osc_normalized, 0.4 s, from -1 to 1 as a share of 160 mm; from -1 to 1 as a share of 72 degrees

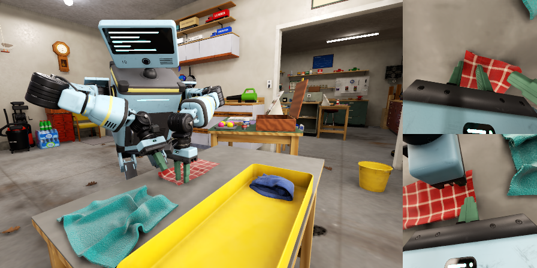R 489 -87 44, 54 21 -82, 35 -94 0, 0. L 560 -44 13, -2 -1 -100, -94 -35 2, 30. Base. Camera 1165 -348 302, -83 54 -18, 55 84 -2

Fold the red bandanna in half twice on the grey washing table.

[0.009, 0.000, -0.097, 0.000, 0.000, 0.000, 1.00, 0.000, 0.000, 0.000, 0.000, 0.000, 0.000, 0.45, 0.000, 0.000, 0.000]
